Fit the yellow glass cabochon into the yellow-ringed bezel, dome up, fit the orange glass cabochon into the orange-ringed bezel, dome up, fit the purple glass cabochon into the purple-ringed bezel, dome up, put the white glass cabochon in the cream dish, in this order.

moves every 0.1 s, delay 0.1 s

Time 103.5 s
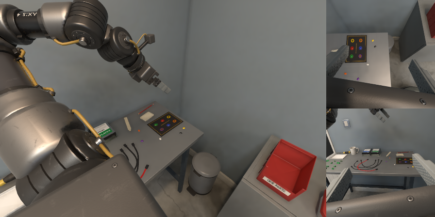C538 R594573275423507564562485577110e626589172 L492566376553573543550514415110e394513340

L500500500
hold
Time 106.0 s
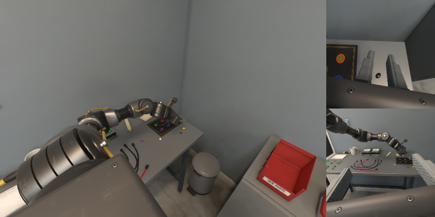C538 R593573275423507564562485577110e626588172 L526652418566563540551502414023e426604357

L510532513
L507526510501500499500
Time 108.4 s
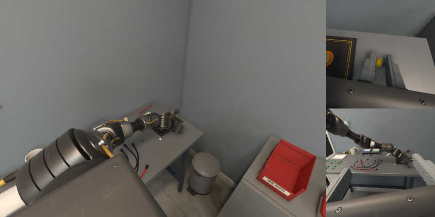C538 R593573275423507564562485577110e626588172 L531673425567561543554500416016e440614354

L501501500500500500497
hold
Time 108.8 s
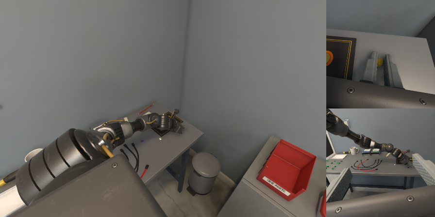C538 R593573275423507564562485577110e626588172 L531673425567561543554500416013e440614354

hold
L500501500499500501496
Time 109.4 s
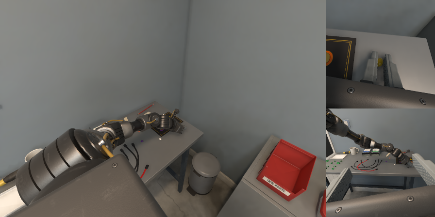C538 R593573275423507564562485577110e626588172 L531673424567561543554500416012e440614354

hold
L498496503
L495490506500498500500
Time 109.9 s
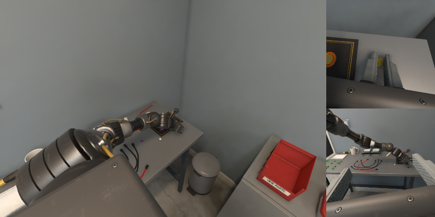C538 R593573275423507564562485577110e626588171 L529671426566561544556500417013e438613354

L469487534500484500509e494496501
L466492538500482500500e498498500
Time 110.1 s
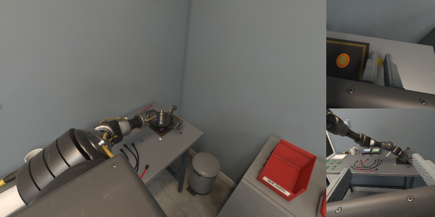C538 R593573275423507564562485577110e626588172 L526668431562561549562500421013e437612355

L465497538500482500500e502499501
L469500534500483500500
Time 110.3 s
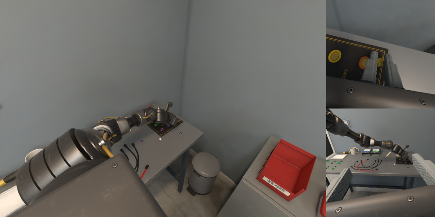C538 R593573275423507564562485577110e626588172 L517667441554561558574500432013e437612355

L474504528500486500500
L480505522500489500500
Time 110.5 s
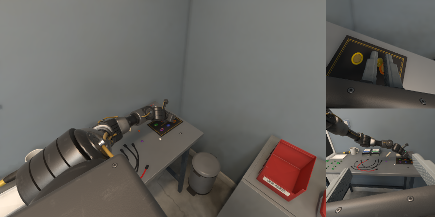C538 R593573275423507564562485577110e626589171 L512667446548561563579499439013e437612355

L487506514500493501500
L493506507501496501500
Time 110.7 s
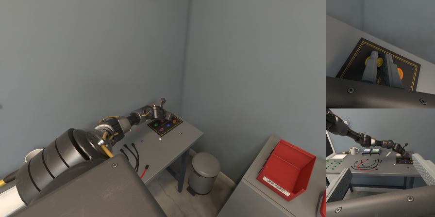C538 R593573275423507564562485577110e626589172 L507668452542561567585499447013e440611356

hold
L499502500500499500500
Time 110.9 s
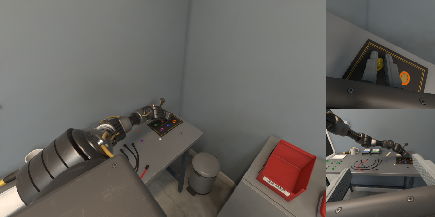C538 R593573275423507564562485577110e626589171 L505670453540561568586500449013e440612356

hold
hold
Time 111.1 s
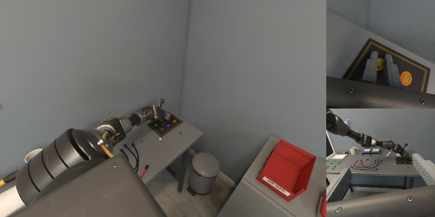C538 R593573275423507564562485577110e626589172 L505670453540561568586500449013e441612356

L501502500
L501504500
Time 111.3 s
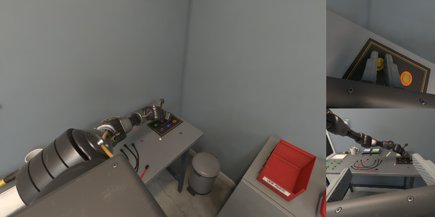C538 R593573275423507564562485577110e626589172 L505670453540561568586500449013e441612356

L501505500
L500505500
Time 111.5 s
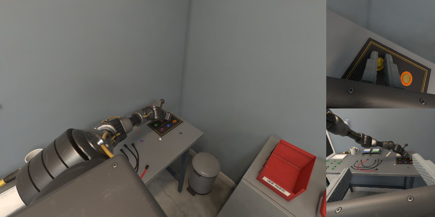C538 R593573275423507564562485577110e626589172 L506671453540561568586500449013e442612356

L500504500
hold
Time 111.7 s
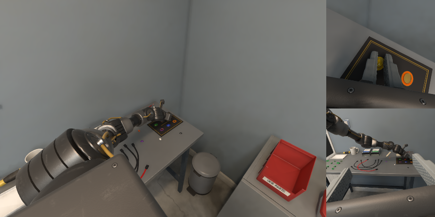C538 R593573275423507564562485577110e626589172 L506672453540561568586500449013e442613356

L500501500
hold
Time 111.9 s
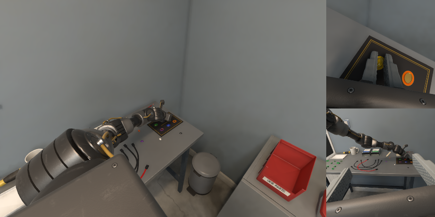C538 R593573275423507564562485577110e626589172 L506672453540561568586500449013e442613356

hold
L500500500500500500510
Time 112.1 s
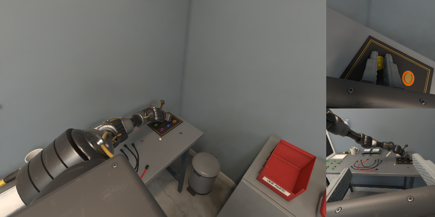C538 R593573275423507564562485577110e626589172 L506672453540561568586500449012e442613356

hold
hold
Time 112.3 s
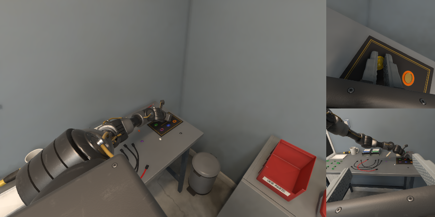C538 R593573275423507564562485577110e626589172 L506672453540561568586500449012e442613356

hold
hold
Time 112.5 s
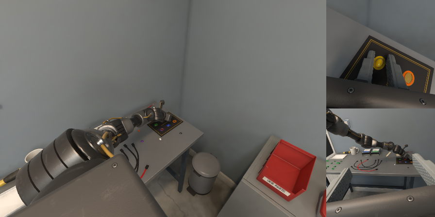C538 R593573275423507564562485577110e626589171 L506672453540561568586500449022e442613356

hold
L498495498500499500500
L494491496500497500500
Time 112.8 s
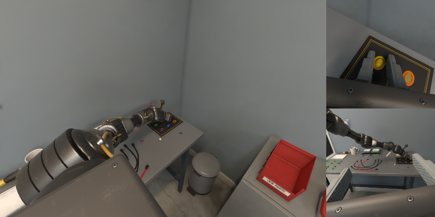C538 R593573275423507564562485577110e626589172 L506672453540561568586500449022e442613356

L486489491500494500500
L477489485500490500500
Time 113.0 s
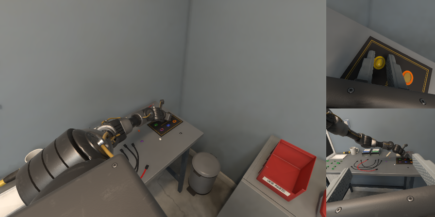C538 R593573275423507564562485577110e626589171 L504670452538561569588500452022e437613355

L468490479500486500500
L463492475499483500500e464504482
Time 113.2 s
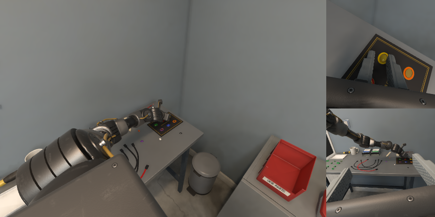C538 R593573275423507564562485577110e626589171 L498668448532561572591500459022e430613352

L461495474499482500500e468504481
L460497474500482500500e471504481
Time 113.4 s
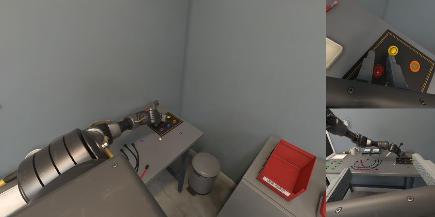C538 R593573275423507564562485577110e626588172 L491666443523562575596500471022e423614348

L460499474500482500500
L460500474499482500500
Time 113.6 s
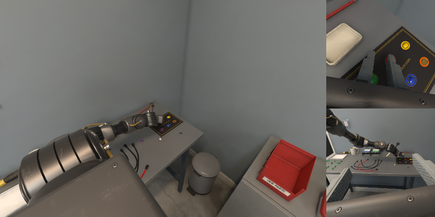C538 R593573275423507564562485577110e626589172 L482666437513562578599500483022e417614344

L460501474499481500500
L461502475500482500500
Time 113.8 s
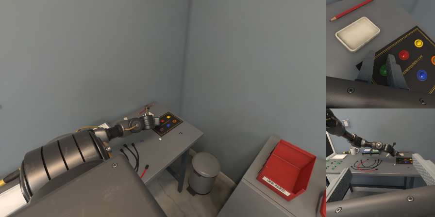C538 R593573275423507564562485577110e626588172 L474665432503562578600499496022e412614341

L464504476500483501500
L468504479500485501500
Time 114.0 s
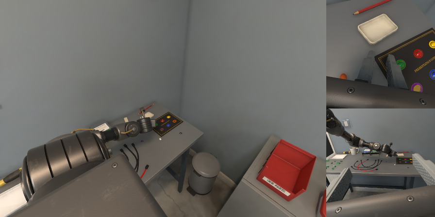C538 R593573275423507564562485577110e626588172 L466666427494562578600499509022e408613339

L474505483499488500500
L479506487499491500500
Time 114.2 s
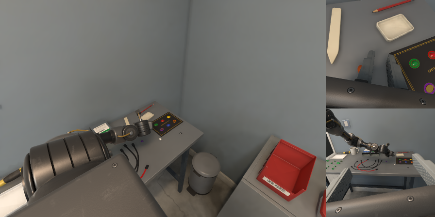C538 R593573275423507564562485577110e626589172 L460667423486562577598499519022e405612337

L487506491500493500500
L493506495e500501500
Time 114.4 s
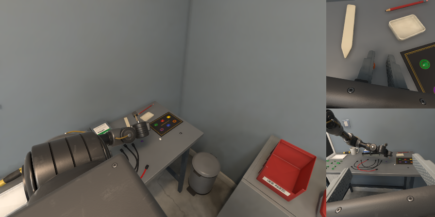C538 R593573275423507564562485577110e626588172 L456668420481563575597499525022e404612336

hold
hold
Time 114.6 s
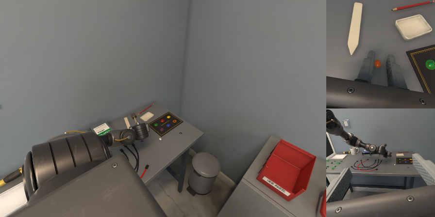C538 R593573275423507564562485577110e626588172 L455669419480563575596499526022e405612336

hold
L499500500
